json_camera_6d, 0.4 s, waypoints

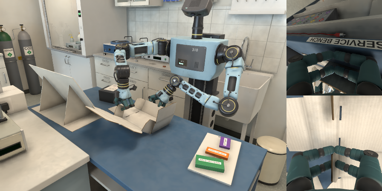R -106 82 1096, -1 93 38, 69 28 -67, 0, tips 19 -6 109, 19 7 110, -19 8 110, -19 -8 110. L 51 80 1190, -64 72 25, 47 63 -62, 0, tips 19 5 106, 19 -8 107, -19 -7 107, -19 7 107. Base. Camera 1407, 1 -93 -38
{"right": {"position": [-0.106, 0.082, 1.096], "rotation": [0.723, -0.257, 0.642, 0.691, 0.277, -0.667], "gripper": 0.000, "thumb": [0.019, -0.006, 0.109], "index": [0.019, 0.007, 0.110], "middle": [-0.019, 0.008, 0.110], "ring": [-0.019, -0.008, 0.110]}, "left": {"position": [0.051, 0.080, 1.190], "rotation": [0.608, 0.278, 0.744, 0.469, 0.630, -0.619], "gripper": 0.000, "thumb": [0.019, 0.005, 0.106], "index": [0.019, -0.008, 0.107], "middle": [-0.019, -0.007, 0.107], "ring": [-0.019, 0.007, 0.107]}, "base": [0.000, 0.000, 0.000]}

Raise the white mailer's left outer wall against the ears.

{"right": {"position": [-0.091, 0.084, 1.111], "rotation": [0.723, -0.258, 0.641, 0.691, 0.278, -0.667], "gripper": 0.000, "thumb": [0.019, -0.007, 0.108], "index": [0.019, 0.006, 0.107], "middle": [-0.019, 0.007, 0.108], "ring": [-0.019, -0.006, 0.107]}, "left": {"position": [0.052, 0.082, 1.189], "rotation": [0.610, 0.276, 0.743, 0.467, 0.633, -0.618], "gripper": 0.000, "thumb": [0.019, 0.003, 0.104], "index": [0.019, -0.002, 0.103], "middle": [-0.019, 0.000, 0.102], "ring": [-0.019, 0.000, 0.102]}, "base": [0.000, 0.000, 0.000]}
